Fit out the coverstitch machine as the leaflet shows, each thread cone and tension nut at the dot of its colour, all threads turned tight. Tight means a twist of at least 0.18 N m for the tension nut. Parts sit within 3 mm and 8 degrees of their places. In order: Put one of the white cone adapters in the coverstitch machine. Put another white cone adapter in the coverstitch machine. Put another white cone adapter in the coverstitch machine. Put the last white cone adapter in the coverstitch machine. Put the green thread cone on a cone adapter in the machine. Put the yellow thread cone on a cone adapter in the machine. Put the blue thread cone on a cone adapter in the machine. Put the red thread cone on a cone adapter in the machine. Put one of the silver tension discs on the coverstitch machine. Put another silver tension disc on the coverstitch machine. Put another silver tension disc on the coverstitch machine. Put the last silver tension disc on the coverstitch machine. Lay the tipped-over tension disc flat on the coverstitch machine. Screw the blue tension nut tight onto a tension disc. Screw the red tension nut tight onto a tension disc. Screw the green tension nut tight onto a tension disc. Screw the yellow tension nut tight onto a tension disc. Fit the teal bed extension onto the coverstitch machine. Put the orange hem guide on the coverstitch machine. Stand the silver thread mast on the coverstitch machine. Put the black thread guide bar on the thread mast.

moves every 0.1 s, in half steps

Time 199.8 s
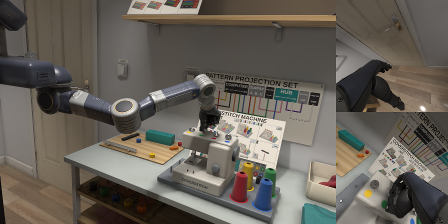C515 R543586507499600500548501588011t517528607i518563608m507545563r490543556l478541551e467559454 L322582621500600500516500401096t515512623i521394624m504394625r487393622l472396602e251550578

R496508499
R496508499
R498508500t501502499
R498506500t500501499i500497499
R498504500t500499500i500501500
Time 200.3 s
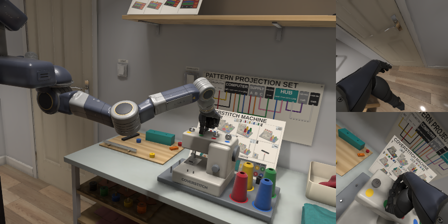C515 R543589507499600500548501588012t517528607i518563608m507545563r490543556l478541551e466561454 L322582621500600500516500401096t515512623i521394624m504394625r487393622l472396602e251550578

Rt499498500i500502500
R496496499t499497500i500503500
Rt499496501i499504500
Rt500494500i499508500m500499503r500498502l500499501
Rt500497500m500499507r500497504l500499503
